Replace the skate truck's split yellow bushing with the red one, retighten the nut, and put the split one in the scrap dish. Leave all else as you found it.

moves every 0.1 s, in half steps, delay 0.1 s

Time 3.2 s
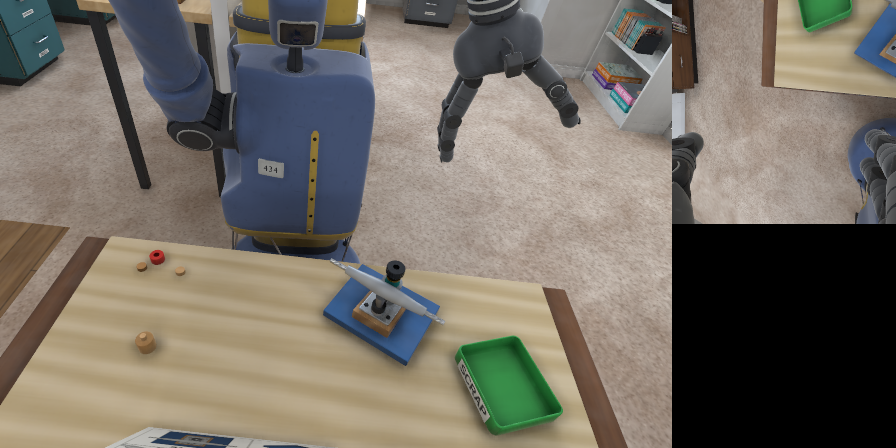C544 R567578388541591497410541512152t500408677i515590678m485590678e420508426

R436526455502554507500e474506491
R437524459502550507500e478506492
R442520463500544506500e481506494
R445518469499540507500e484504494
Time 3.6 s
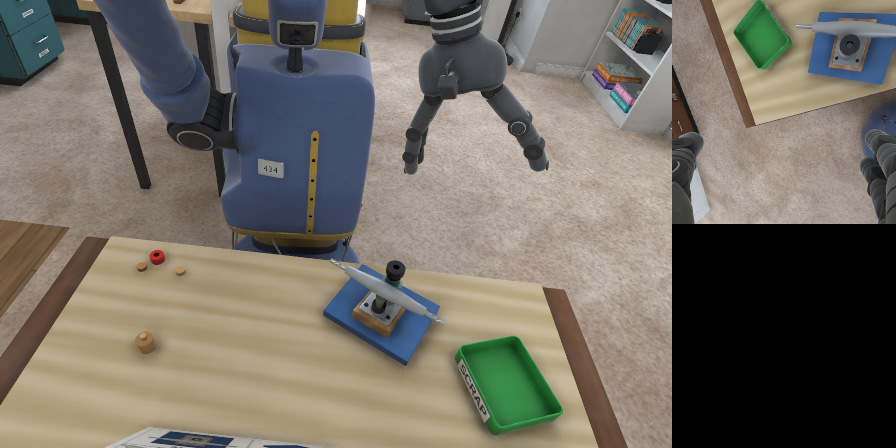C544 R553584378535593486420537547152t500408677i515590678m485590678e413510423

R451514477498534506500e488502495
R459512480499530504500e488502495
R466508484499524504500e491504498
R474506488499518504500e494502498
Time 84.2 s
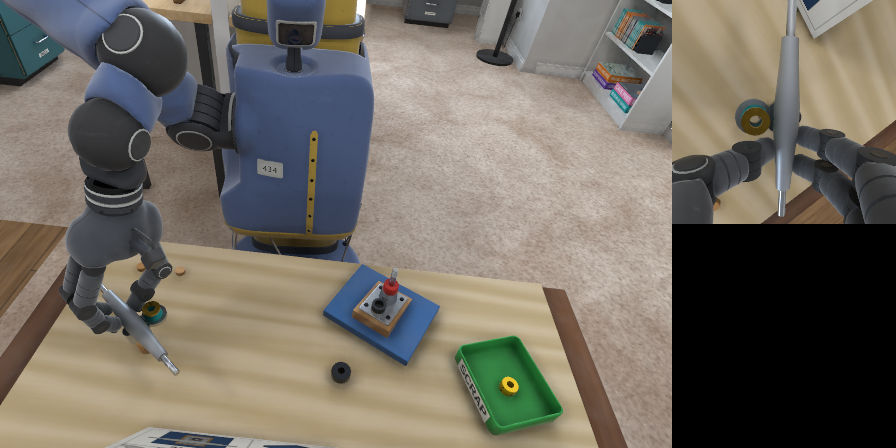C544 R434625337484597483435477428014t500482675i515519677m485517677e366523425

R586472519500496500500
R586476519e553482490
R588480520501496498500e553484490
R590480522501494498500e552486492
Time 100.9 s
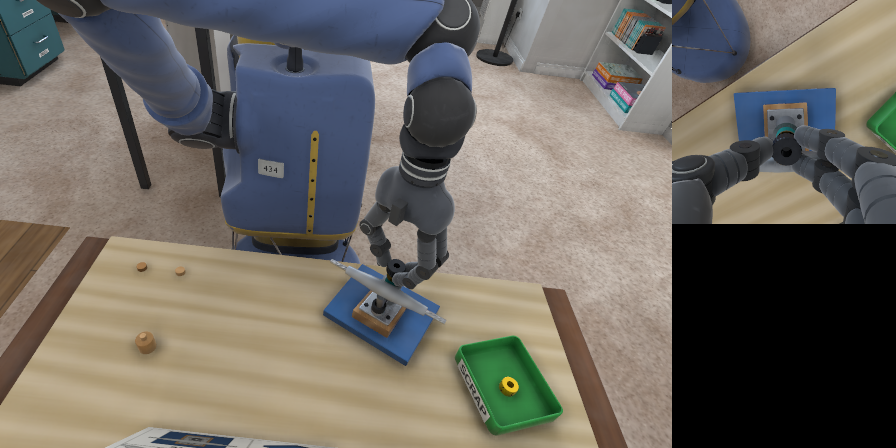C544 R531620357500600500570500429017t500479676i515519678m485519678e425532390

R503498503500548500500
hold
Ri500494498
hold
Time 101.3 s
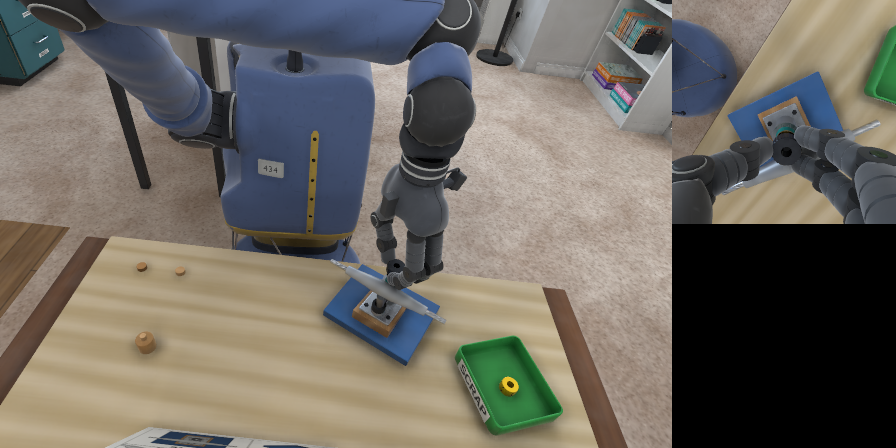C544 R531620357500600500546500411017t500479676i515519678m485519678e425535386

Rt500506498i500496499m500497499e502496507
Rt500501500i500499500m500499500e504490514
R503498503500494500500t500499500i500501500m500501500e504482520
R502498501500482500500t500497500i500502500m500503500e501482520
R500496503500462500500t500497500i500504500m500504500
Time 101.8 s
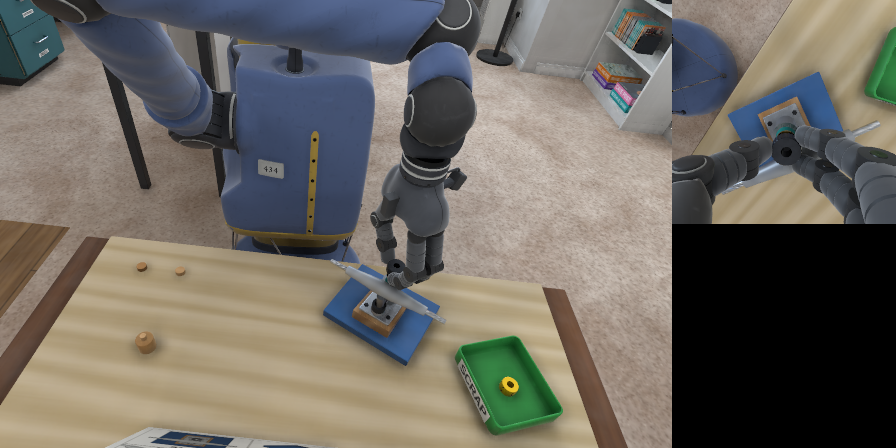C544 R531620357500600500547500412020t500478677i515520678m485519678e425532389

R499496502500432500500t500496500i500504500m500504500
R498496499498408499500t500498500m500503500
R500498500501400498500
R500498500501400498500m500502500
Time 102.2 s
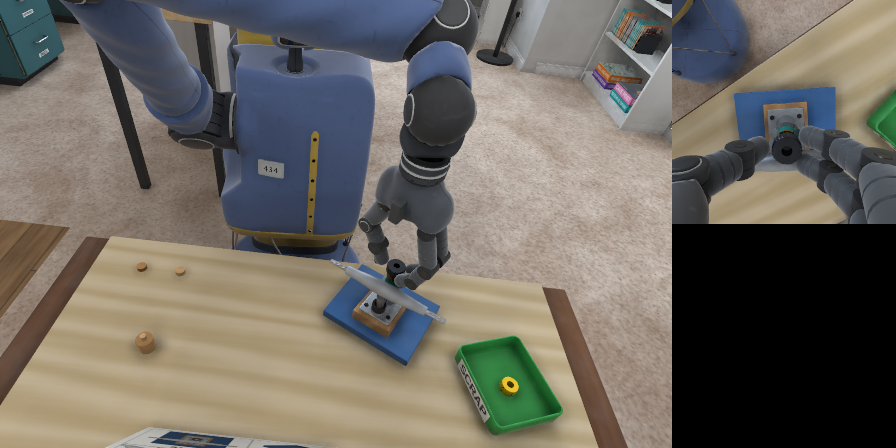C544 R531619357500600500581500442028t500474677i515524678m485524678e425528394

R501500498500398500500t500499500e506476529
R501498498498398499500
R503498500498396499500i500501500e508474536
R501498498501396498500
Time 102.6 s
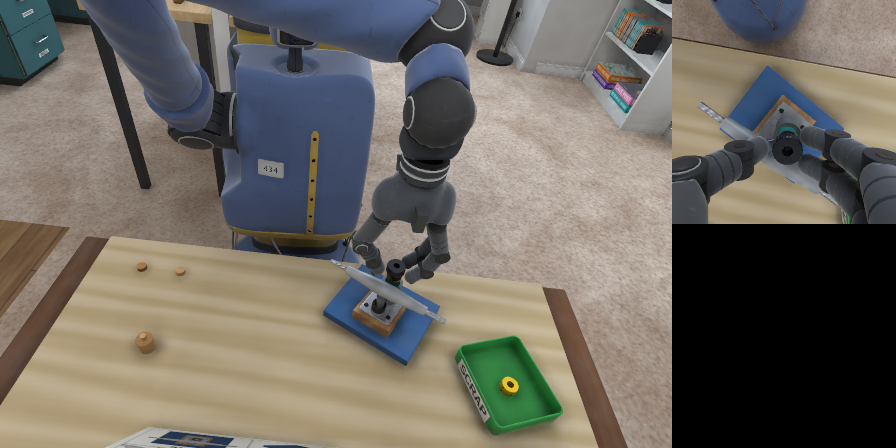C544 R531619357500600500599500512029t500473677i515525678m485525678e427524400

R503498500501394498500e514474539
R504498498498394499500
R504498501498392499500
R504498501500390497500e516476540
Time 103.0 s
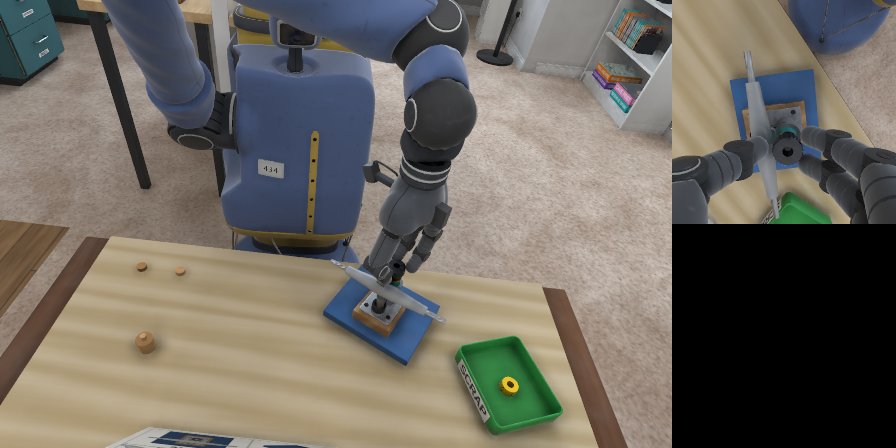C544 R531620356500600501563500578030t500473677i515526678m485526678e429518408

R504498501501388498500
R504496501500388497500
R506498502500388497500
R503498503500388497500e523478547
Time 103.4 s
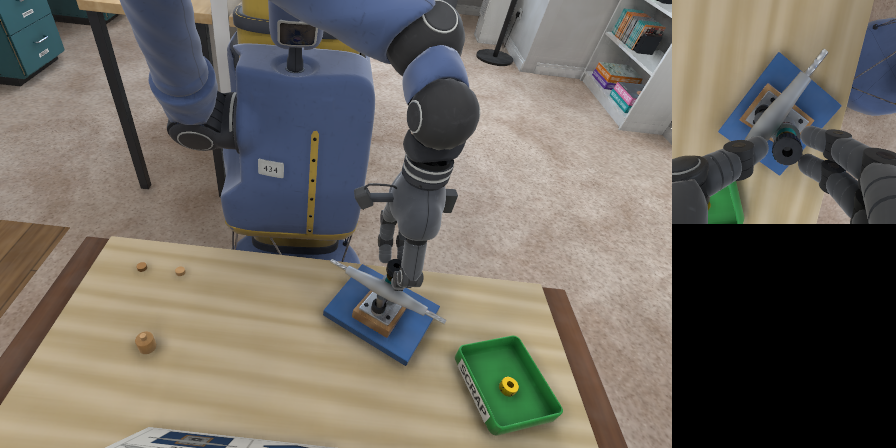C544 R532619356500600501487499599030t500473677i515526678m485526678e433513417

R503498505498390499500
R503496505498388499500
R502498504500388497500
R502498504501388498500
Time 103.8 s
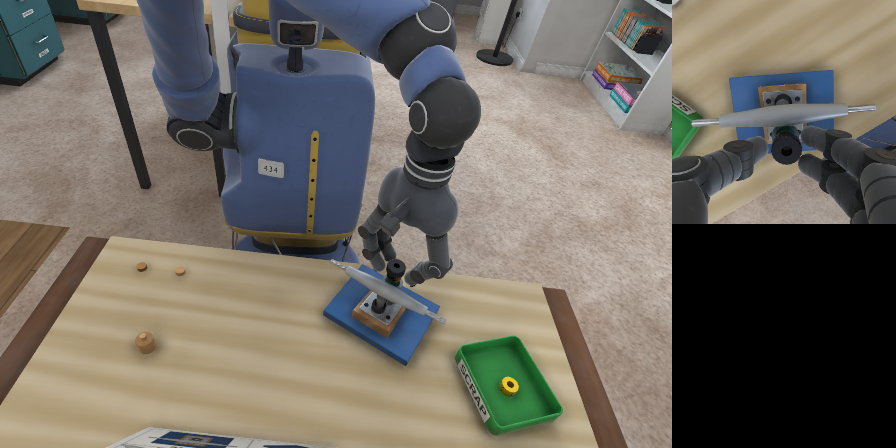C544 R532619357499600500418499558030t500473677i515526678m485526678e439508428

R502498504500388497500e529488543
R503498505500388497500
R499498504500388497500
R499498504501388498500
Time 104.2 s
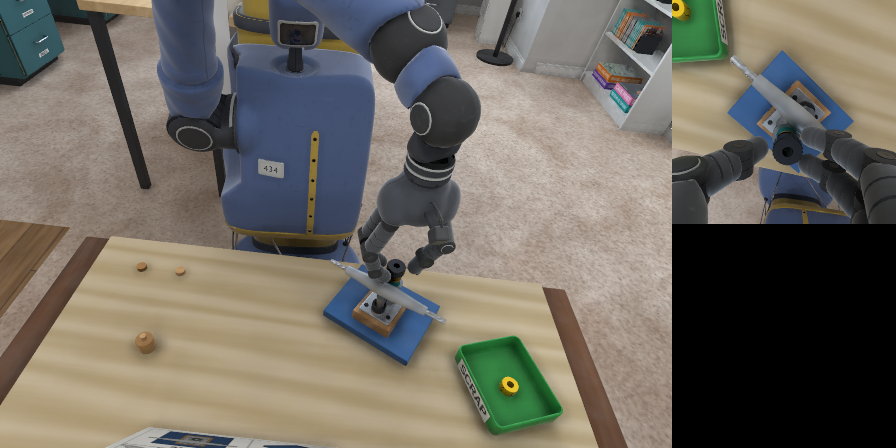C544 R532619357500600500402500480030t500473677i515526678m485526678e445505438

R499498504501400498500t500505500i500495500m500494500e523496525
R500498503501418498500e502500501
R499498502498442499500t500505500i500495500m500494500e486502483
R502498501498466499500t500505500i500499500m500499500
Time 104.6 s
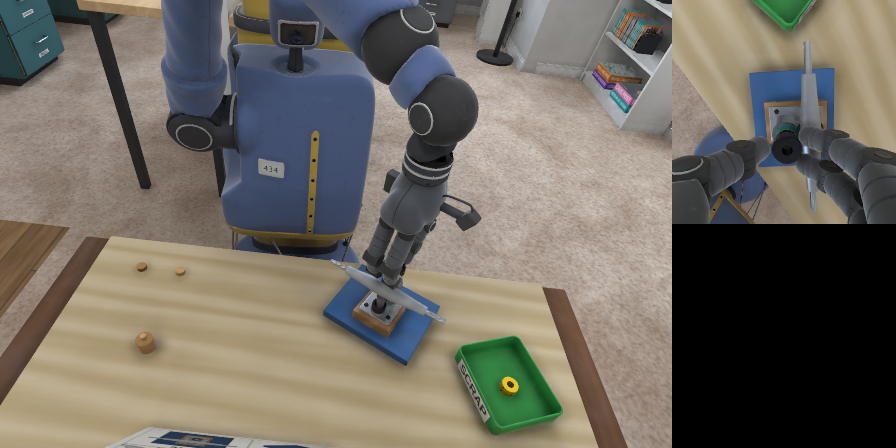C544 R532619358500600501440500420024t500476677i515523678m485522679e449504443

R502498501500484500500t500504499i500497499m500497499e490504484
Rt500508497i500494498m500494498
R502498501500520500500t500510496i500491497m500491497e484506476
R504498501499564502500t500508496i500493497m500493497
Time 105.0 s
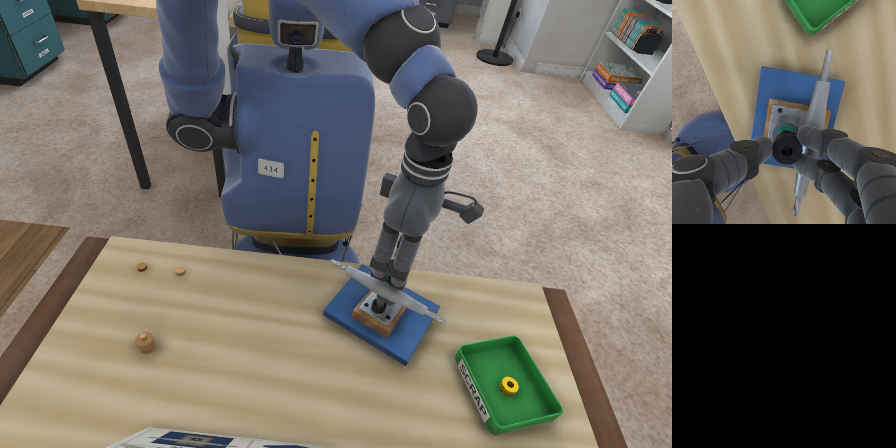C544 R532620358500600501454500411020t500478677i515522678m485520678e446504441

R504498501499596502500t500510496i500492497m500491497
R503498500499606502500t500511496i500491497
R504498498500606500500
R504498498500606503500
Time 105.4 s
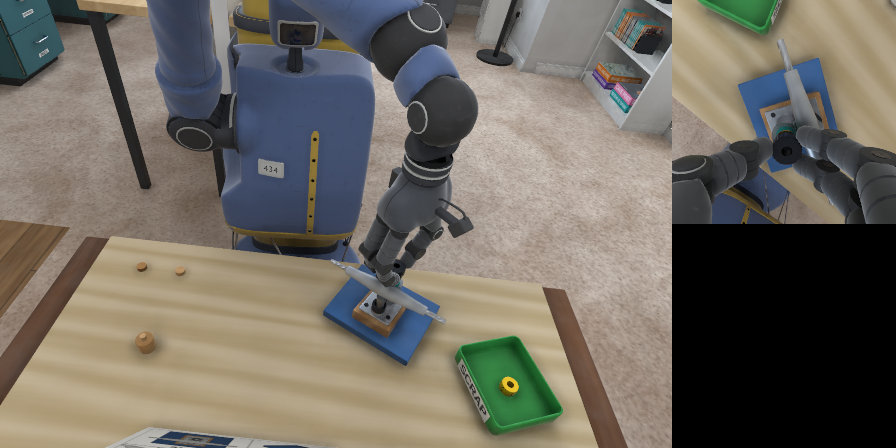C544 R532620357500600500413500451019t500479676i515521678m485520678e440506433

R503498497500606503500
R501498498499608502500e483518456
R501498498499608502500
R501498498499606502500
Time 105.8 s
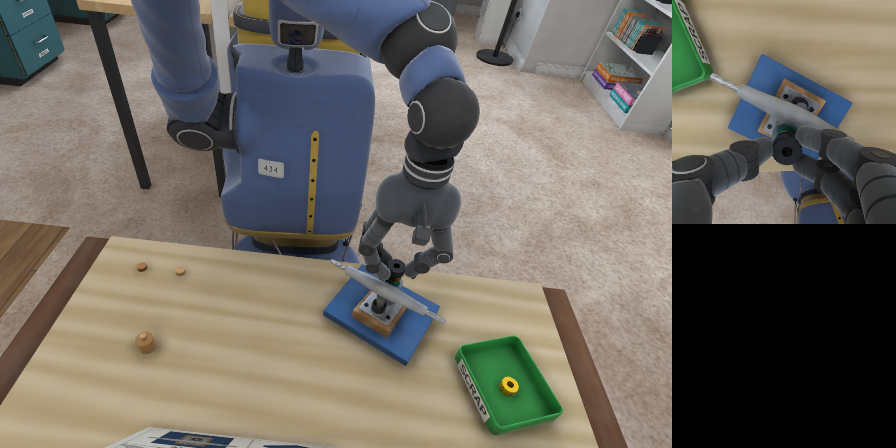C544 R532620357500600500404500527019t500479676i515521678m485520678e435510423

R501498498500606503500
R500498500500606503500
R500498500500606503500e488524458
R498498499499606502500
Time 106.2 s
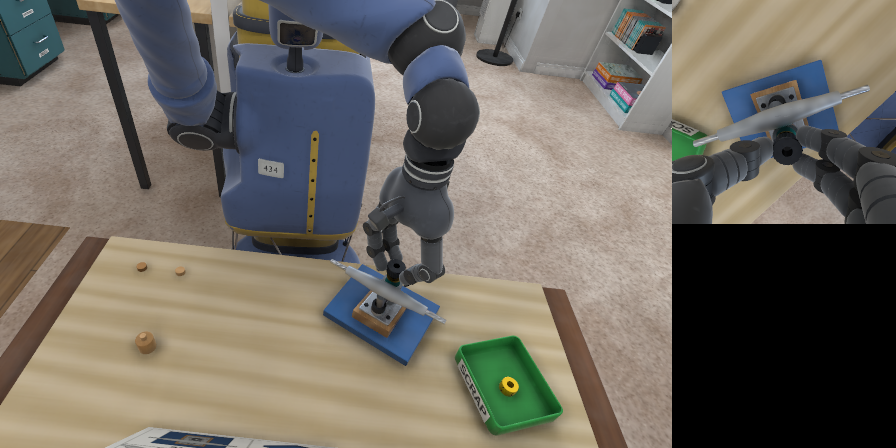C544 R532620356500600500450500587019t500479676i515521678m485520678e431515413

R499498502499606502500
R499498502500606503500e490528457
R499498502502602501500e496520470
R499498502500594503500e497514482
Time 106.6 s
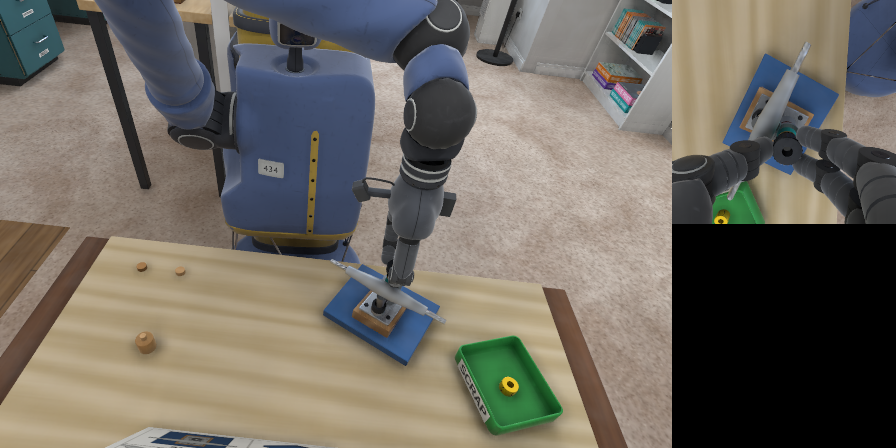C544 R531620356500600500525500597019t500479676i515521678m485520678e428521404

R500498503500588503500
R500498503500590503500
R499498504499596502500e493524468
R500498506499602502500
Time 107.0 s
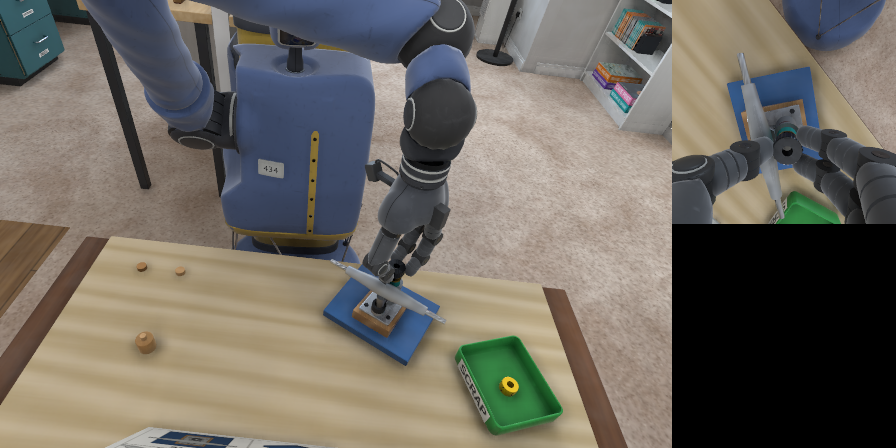C544 R531620356500600500580500560019t500479676i515521678m485520678e426525398

R502498504500602500500e495524469
R502498504502602501500
R503498505500600503500
R503498505500596503500e502524473
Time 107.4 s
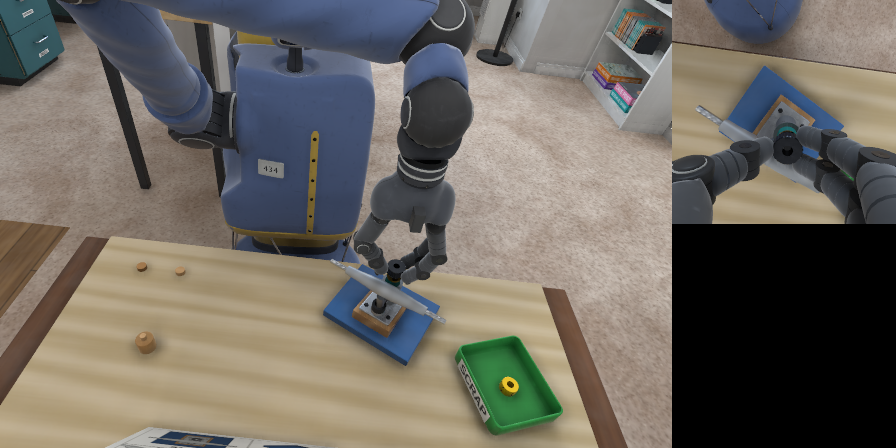C544 R530620357500600500599500490019t500479676i515521678m485520678e424530392

R503498505500592500500e500514484
R505498504500592500500e503498503
R505498504499596502500
R505498504500586503500e503512487
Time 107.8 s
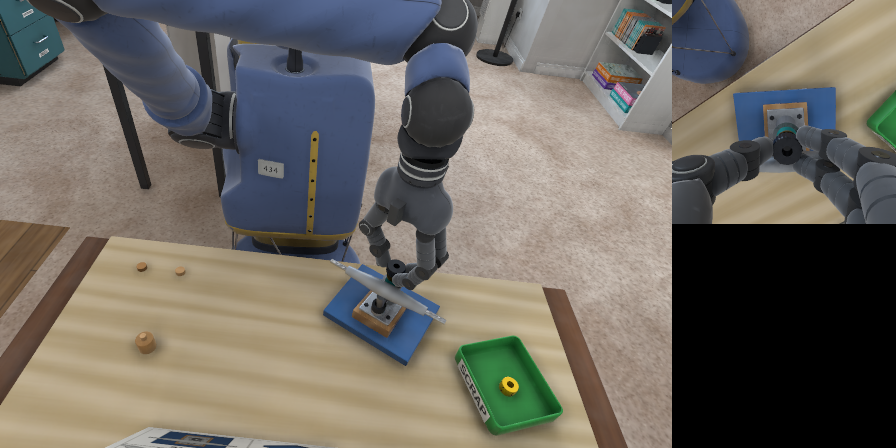C544 R531620357500600500570500429019t500479676i515521678m485520678e424532389

R503498503502552501500
R503498503500518500500
Rt500508497i500493498m500493498
Ri500494498
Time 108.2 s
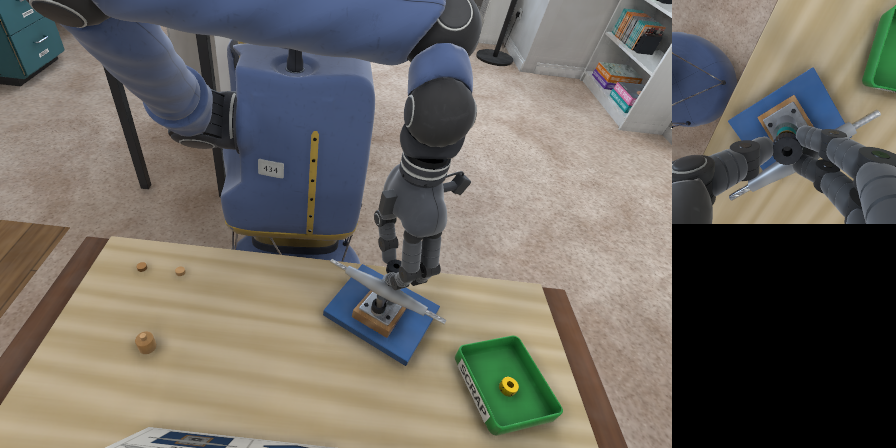C544 R531620358500600500536500407019t500479676i515521678m485520678e425534388

Rt500505498i500496499m500496499
R503498503500498500500t500501500i500499500m500499500e502494507
R503498503500494500500t500499500i500501500m500501500e503484518
R503496503500484500500t500498500i500502500m500503500e502480523
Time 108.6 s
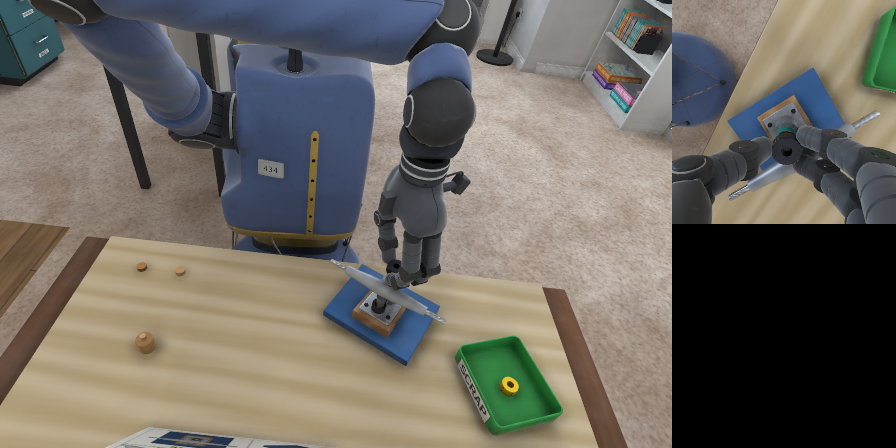C544 R531620358500600500537500407021t500478677i515522678m485520678e425533388

R502498501500466500500t500497500i500504500m500504500
R500498500500436500500t500497500
R498498499501412498500i500502500m500503500
R498498499501400498500t500498500
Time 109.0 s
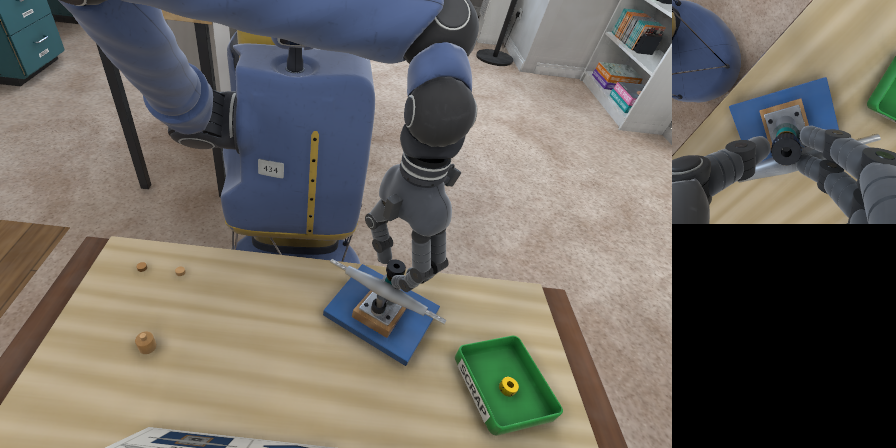C544 R531620357500600500566501425028t500474677i515525678m485524678e426529393

R500498500498398499500
R500498500498398499500e507476532
R500498500500396500500
R501498498500394500500e511474536
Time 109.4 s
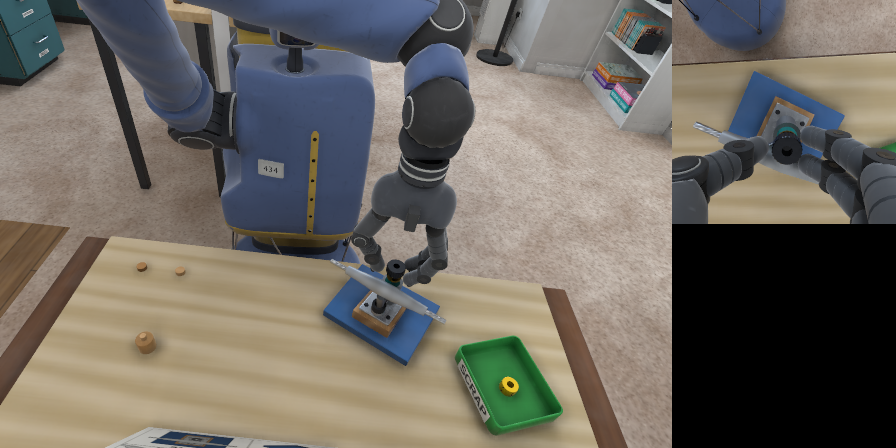C544 R530620357500600500599500489030t500473677i515525678m485526678e426525398

R503498497501394498500
R503496500501394498500e510474538
R503498500500394497500
R504498501498394499500e514474541
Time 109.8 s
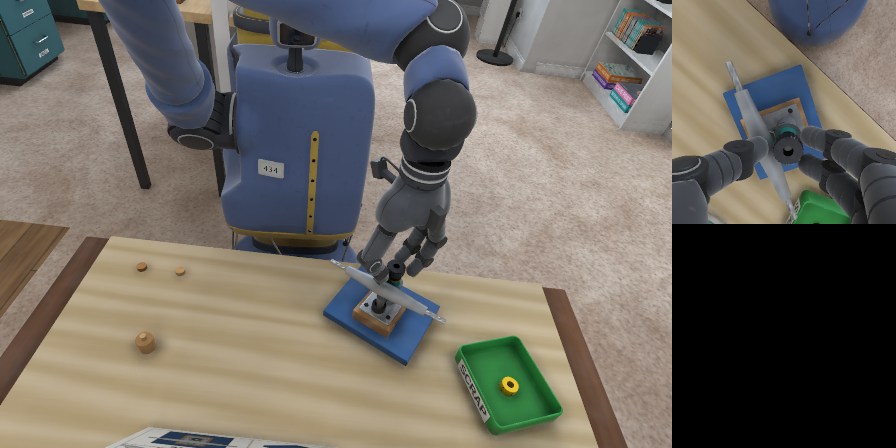C544 R531620356500600501578500562030t500473677i515525678m485526678e429519406

R506498500498396499500
R504498501500396497500e519476543
R503498503501394498500
R503496503500394497500
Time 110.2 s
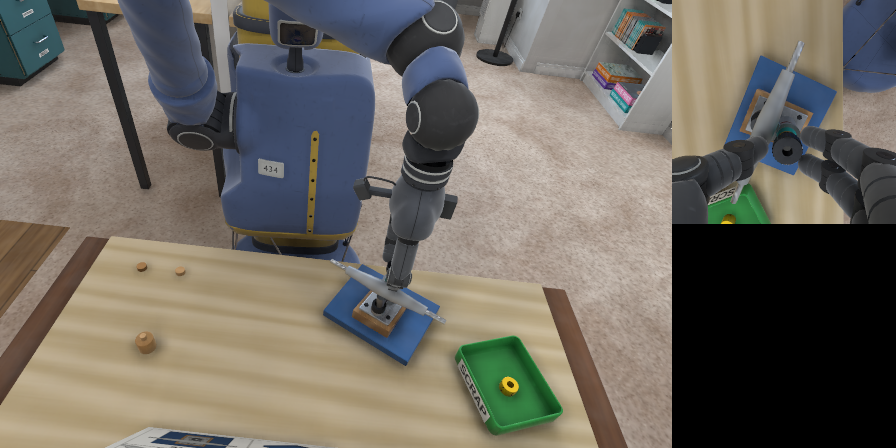C544 R531620356500600501513499599030t500473677i515525678m485526678e432514415

R506498502500394497500
R504498501500396497500
R503498503498396499500e526482546
R503498505498394499500
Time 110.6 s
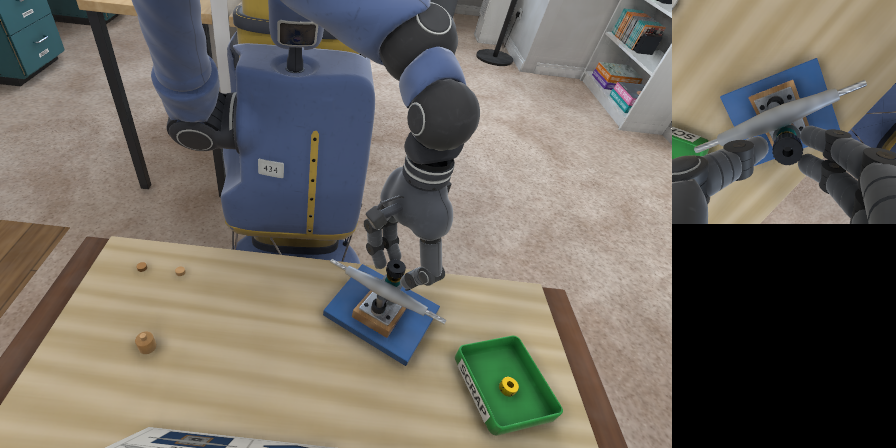C544 R532620356500600501440499580030t500473677i515525678m485526678e436510424

R503498505500394497500
R502498504501396498500
R500498503501394498500e530488542
R500498506500394497500
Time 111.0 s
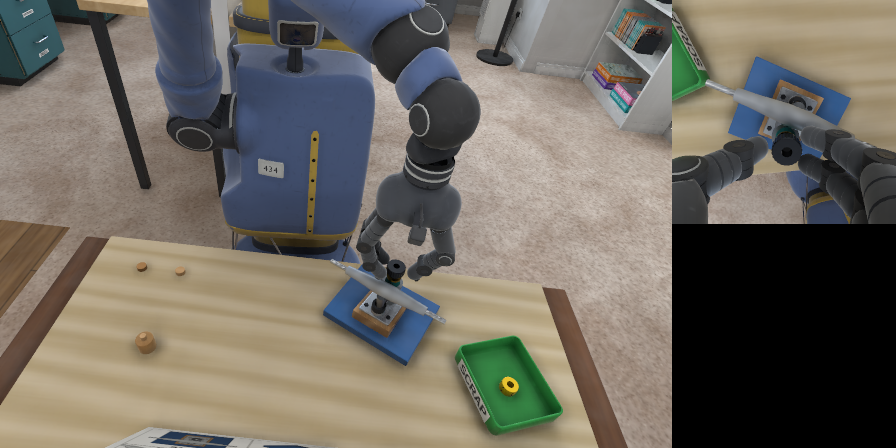C544 R532620357499600501401499515030t500473677i515525678m485526678e442506434

R500498506500394497500
R500498506500396497500
R500498503500398500500t500505500i500496500m500495500
R500498503500410500500t500506500i500495500m500494500e514498512
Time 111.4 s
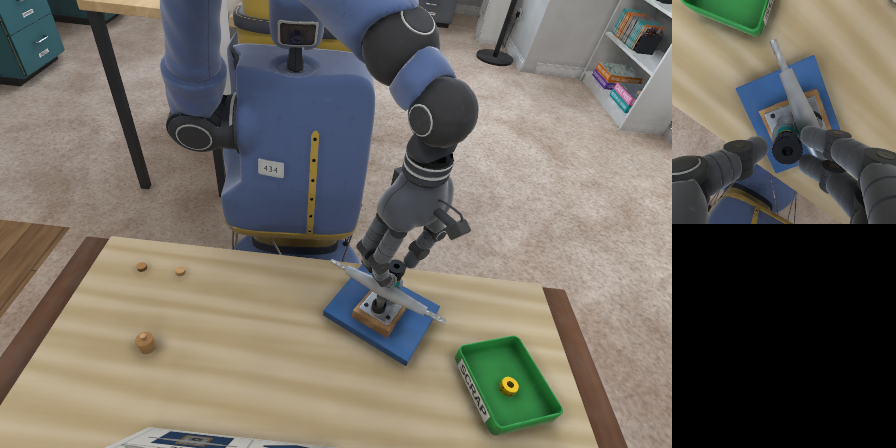C544 R532620357500600500419500441030t500473677i515525678m485526678e448504443

R500498503501428498500t500506500i500495500m500494500e489502488
R497498500501454498500t500505500i500499500m500499500e480502480
R502498501500478500500t500503499i500498499m500497499
R503498503500492500500t500508497i500495498m500495498e491502487
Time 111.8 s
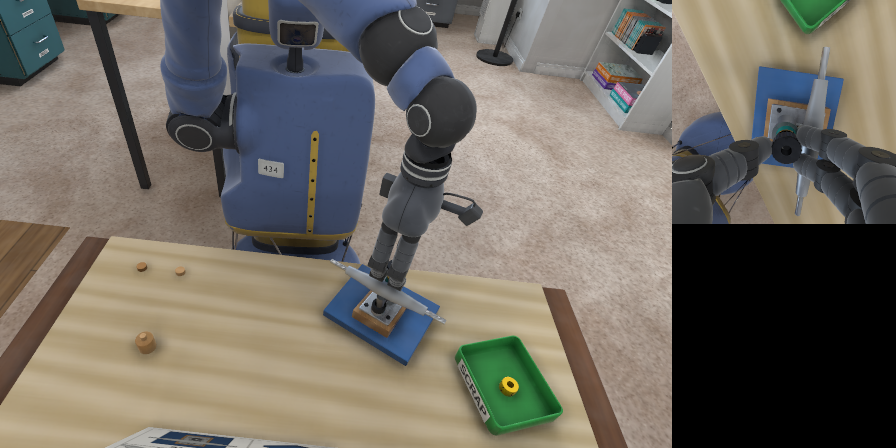C544 R532620358500600501453500412021t500478678i515522678m485521679e449504444

R502498501500504500500t500509495i500493497m500493497e486504483
R503498500500542500500t500507497i500494498e478506470
R503498500499582502500m500495498
R503496500499602502500t500508497m500494498
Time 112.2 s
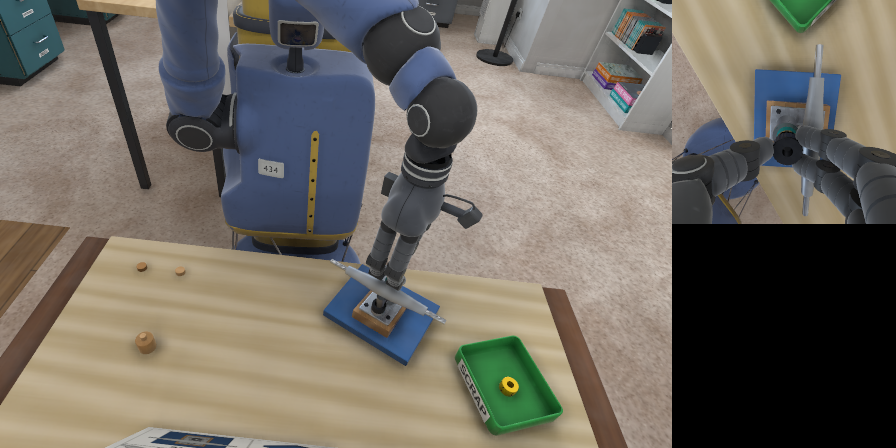C544 R532620358500600501438501422018t500479676i515520677m485520678e446505440

R504496498499606502500t500509497i500495499
R504496498499606502500t500510496i500494498m500493498
R503498500500606503500
R501498498500606503500
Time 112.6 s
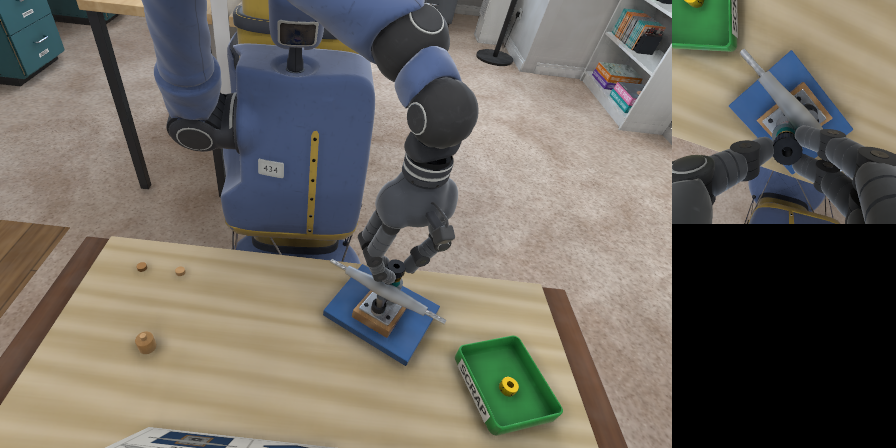C544 R532620357500600500401500487018t500480676i515520678m485520678e439507431

R501496498499608502500
R501496498499606502500e484520457
R501498498500606503500
R500498500500606503500
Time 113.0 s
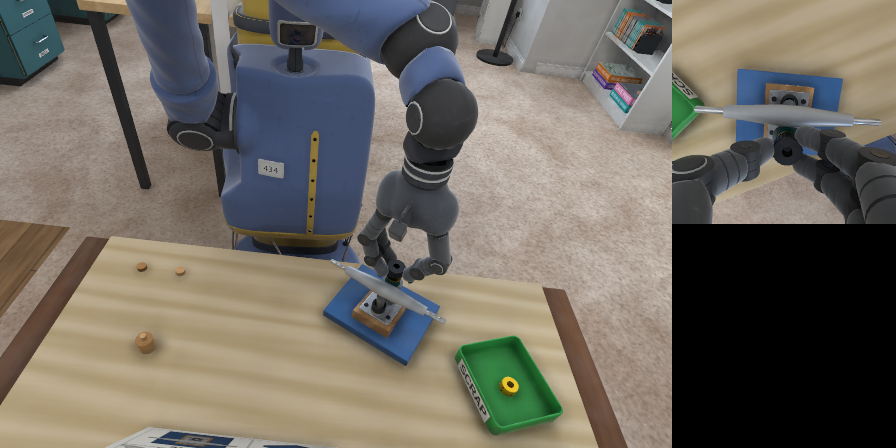C544 R532620356500600500420500561018t500480676i515520677m485520678e434511421

R500498500500606503500
R499498502500606503500e487522457
R499496502500606503500
R499496502499606502500
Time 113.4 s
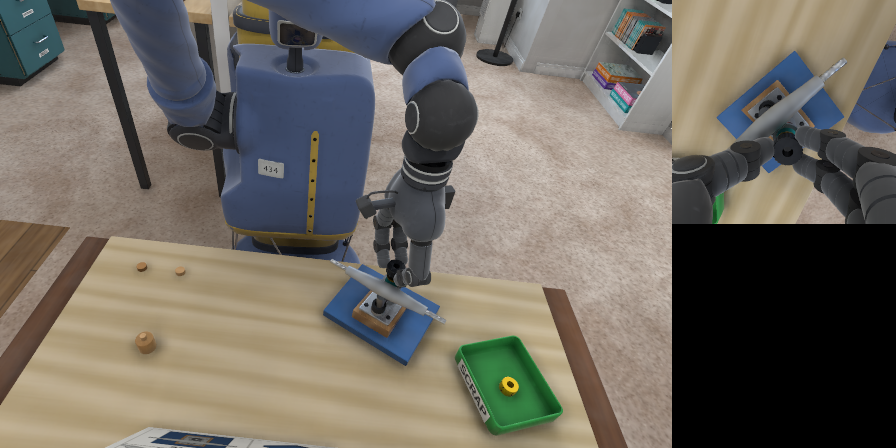C544 R531620356500600501486499599017t500480676i515520677m485520678e430516411

R499498502499604502500e490528460
R500496503500598503500
R500496503500590503500e500514479
R500498503502590501500e497514479
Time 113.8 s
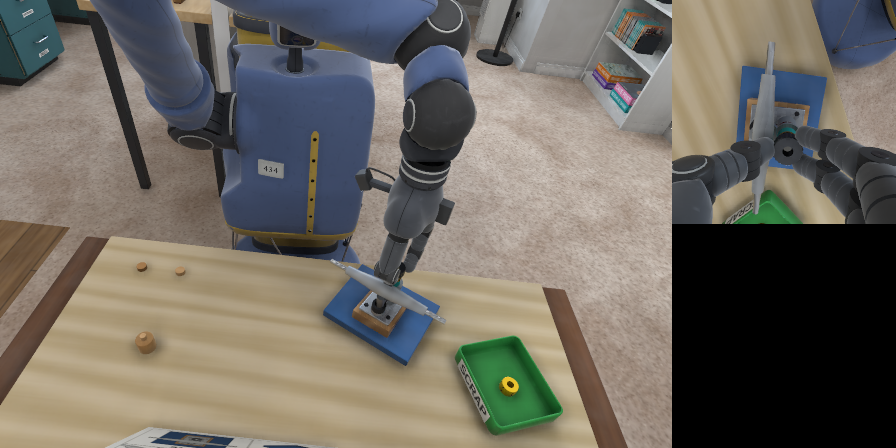C544 R531620356500600500556500583017t500480676i515520678m485520678e427521403

R500498506499598502500
R502498504499604502500
R502498504502604501500e496526465
R502496504502602501500
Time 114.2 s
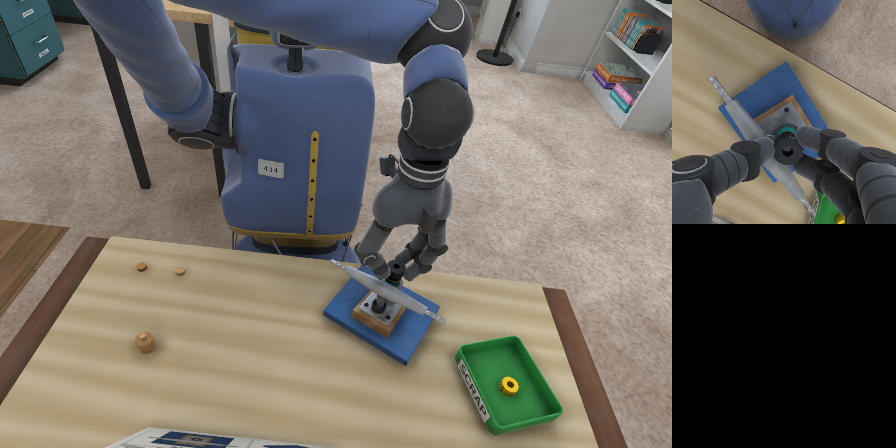C544 R530620357500600500597500525017t500480676i515520677m485520678e425526397

R503498505500600503500
R503498505499600502500e501526472
R505498504499602502500
R505496504502600501500e501524474
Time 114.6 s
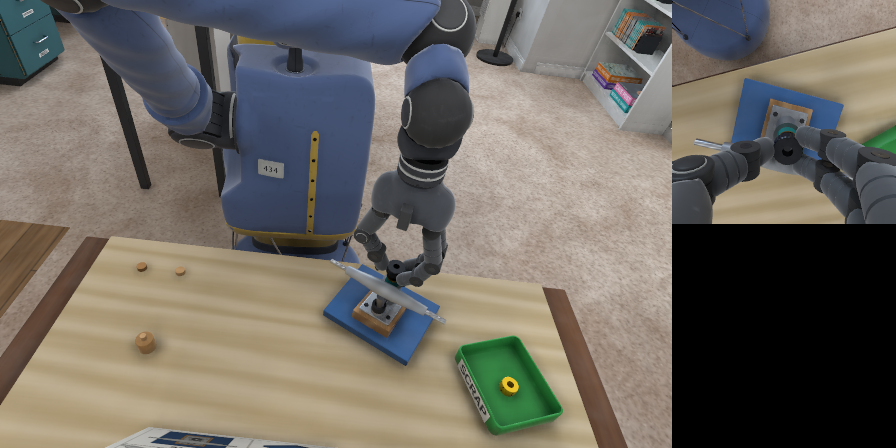C544 R530620357500600500589500454017t500480676i515520677m485520678e424531391

R505498504502594501500e504506493
R505498504499588502500e505494507
R505496504499560502500
R504498501500526500500
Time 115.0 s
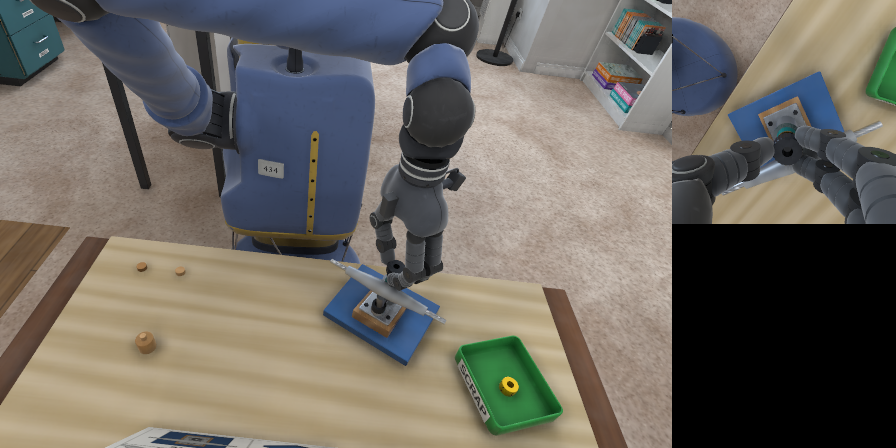C544 R531620358500600500541500409017t500480676i515520677m485519678e425533389

hold
R502496501
Rt500508498
R502498501500498500500t500503499i500498499m500497499e502492507
R502498501500496500500t500499500i500501500m500501500e503484515
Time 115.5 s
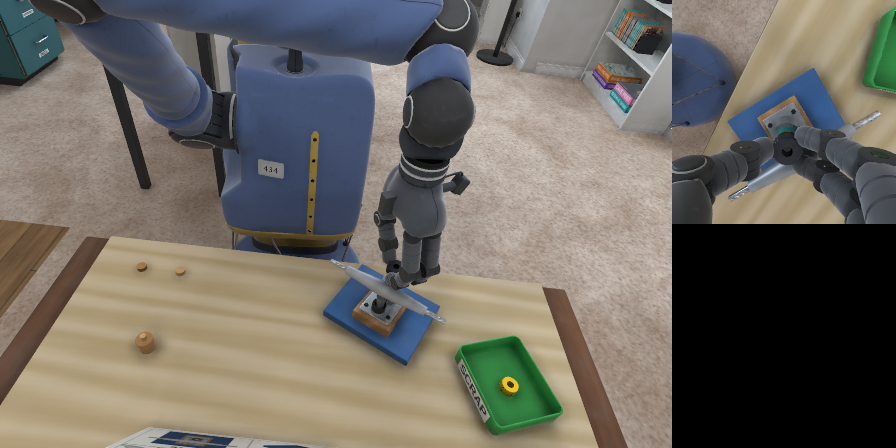C544 R531620358500600500536500407017t500479676i515520677m485519678e425533388

R503496503500488500500t500498500i500502500m500502500e505478525
R502496501500476500500t500497500i500503500m500503500
R502496501500448500500i500503500m500503500e501494508
R500498500500418500500m500503500
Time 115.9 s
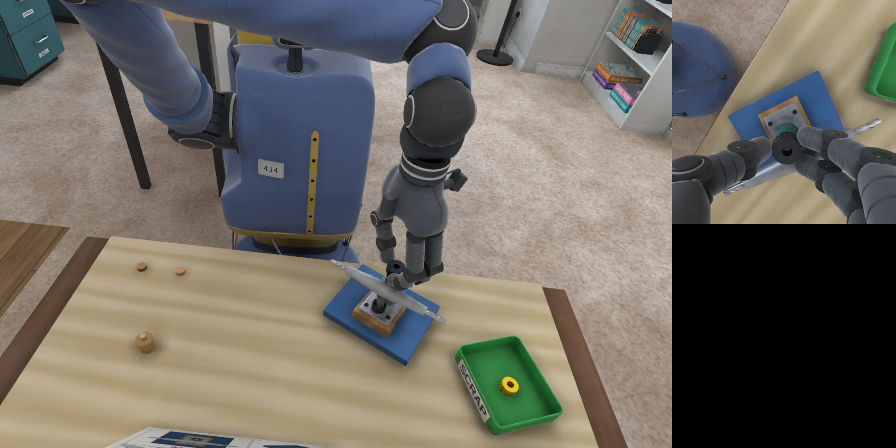C544 R531620357500600500548500412023t500476676i515522677m485522678e425529393

R500498500500402500500i500501500e502482523
R500498500501400498500t500499500m500502500
R500498500500398497500t500498500i500501500e504474532
R501500498500396497500
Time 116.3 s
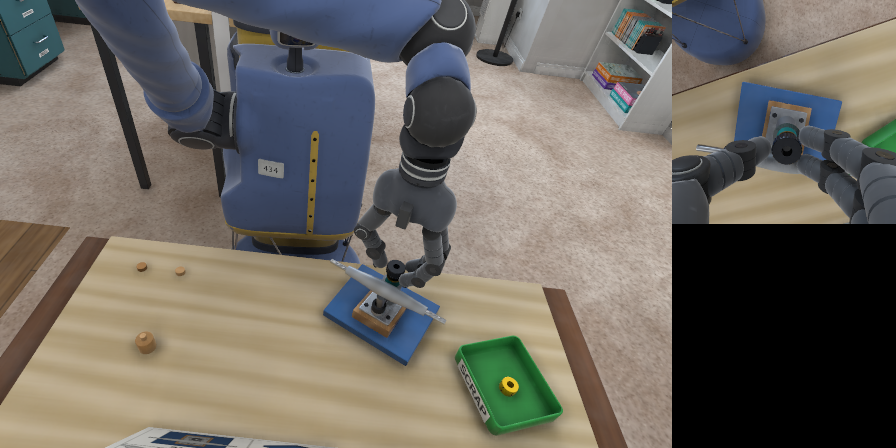C544 R531620357500600501593501464026t500475676i515524677m485525678e426526397

R503496500498394499500
R501498498500394500500t500499500e513474537
R501498498500394500500
R503496500500394497500e513474540
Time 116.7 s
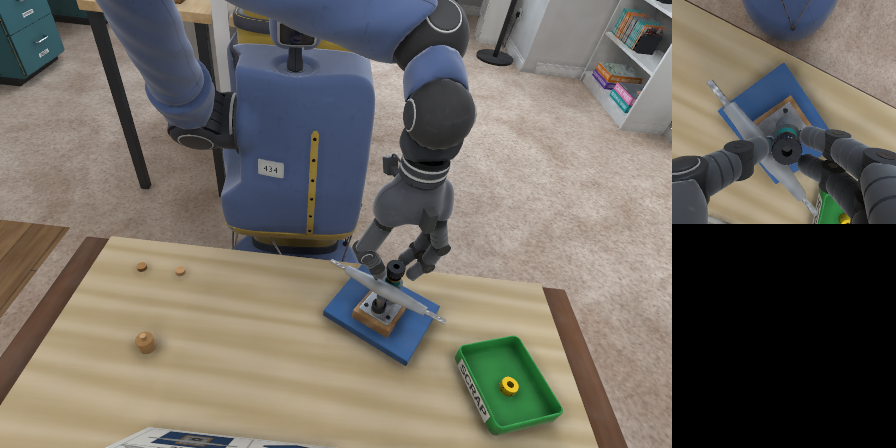C544 R531620356499600501592500540029t500473676i515525678m485525678e428520405

R503498500500394497500i500501500
R503498500498394499500
R504498501500396500500e520478541
R504498501501396498500
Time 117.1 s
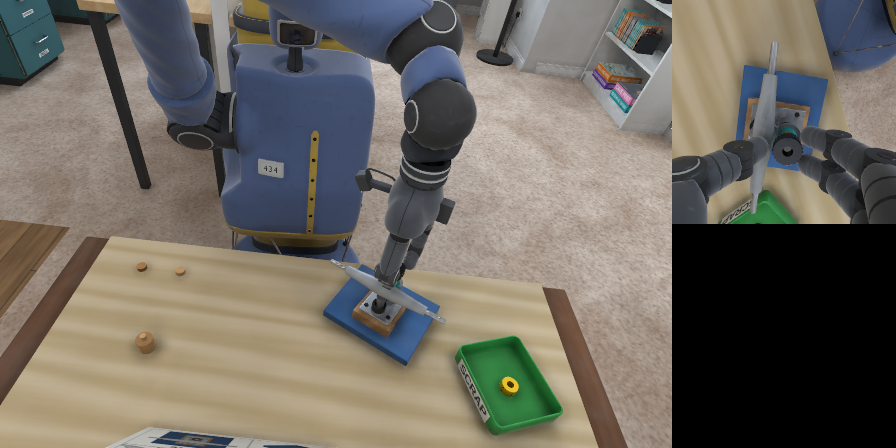C544 R531620356500600500538500593030t500473676i515525678m485525678e431514414

R504498501500394497500e520480544
R504498501500394497500
R505496504498394499500
R505498504500394497500
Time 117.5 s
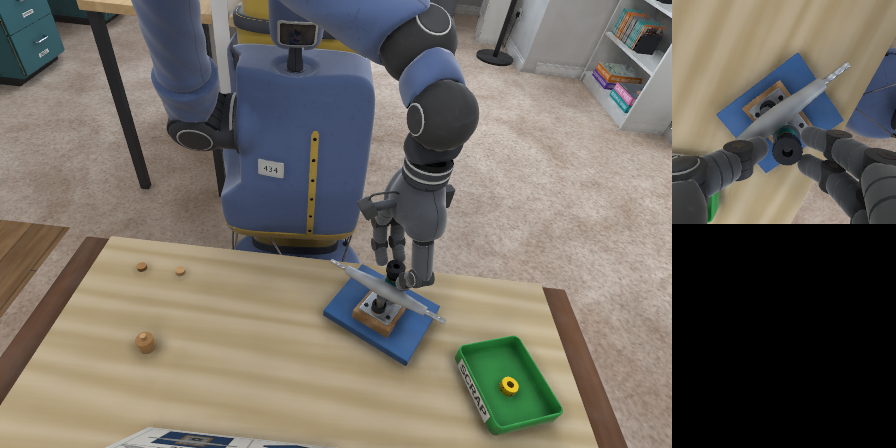C544 R532620356500600501462499593030t500473676i515526678m485525678e436510424

R505498504500394497500
R503498503500396497500e529486543
R502498504498396499500
R502498507500394500500
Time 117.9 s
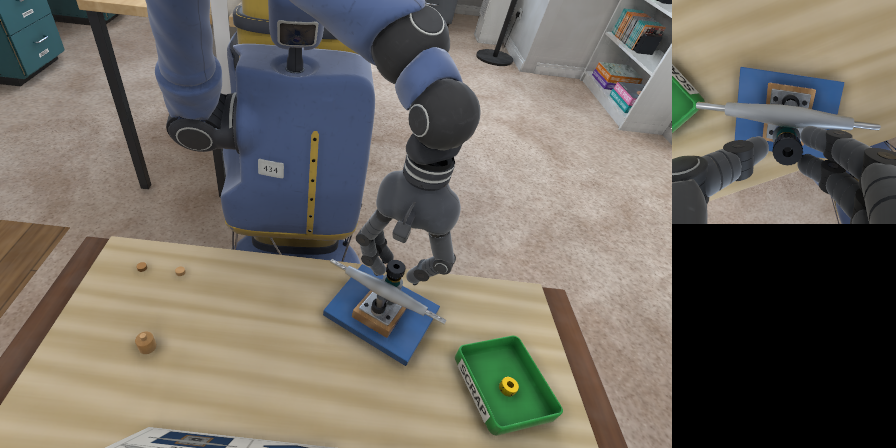C544 R532620356500600500408500540030t500473676i515526678m485525678e441506433

R500498506501394498500
R500498503501394498500
R499498504500394497500
R500498506500396497500m500499500
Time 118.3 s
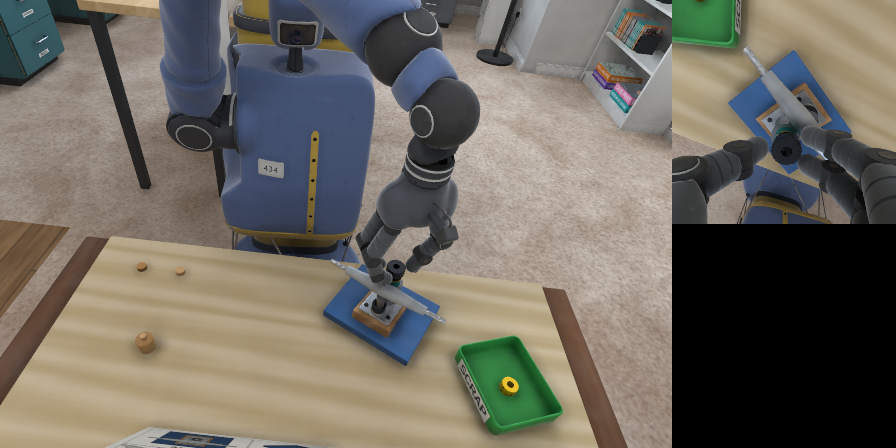C544 R532620357499600500407499464030t500473676i515526678m485525678e448504442

R499498504501406498500t500504500i500496500m500495500e521498521
R499498502501420498500e501500498
R500498500501444498500t500504500m500495500e486502483
R500498500500468500500t500504500i500501500m500495500e484502481
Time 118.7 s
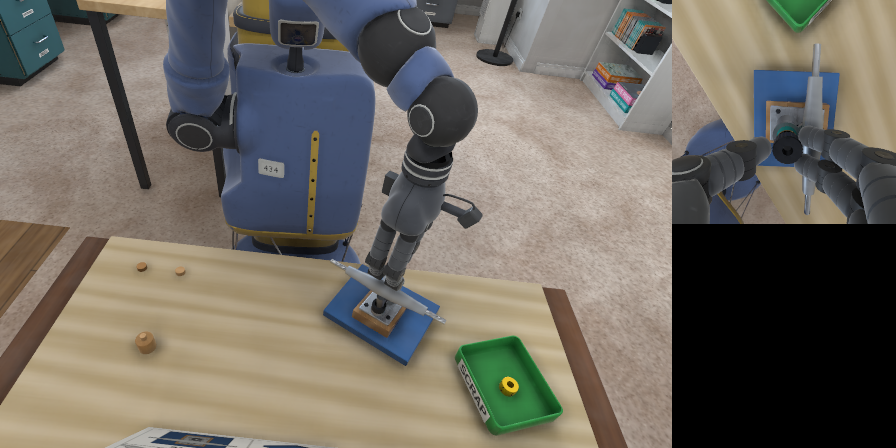C544 R532620358500600500447500415023t500476676i515523678m485521678e452504447

R502498504500486500500t500504500
Rt500502499i500499500m500499499e489502488
R503498503499526502500t500505498i500495499m500495498
R503498500499568502500t500508497i500491498m500492497
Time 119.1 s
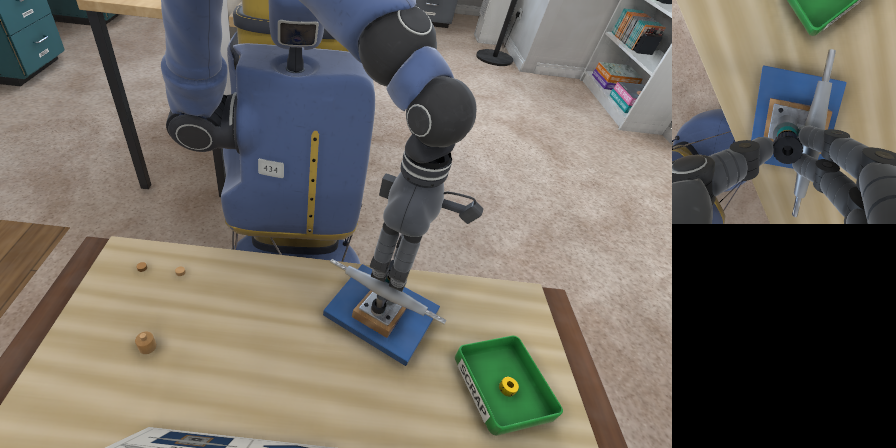C544 R532620358500600501454501411020t500479676i515523678m485520678e449504444

R504498498499596502500m500491497
R504498498500606500500t500509497i500493498m500491497
R504498498499608502500
R504498498499606502500
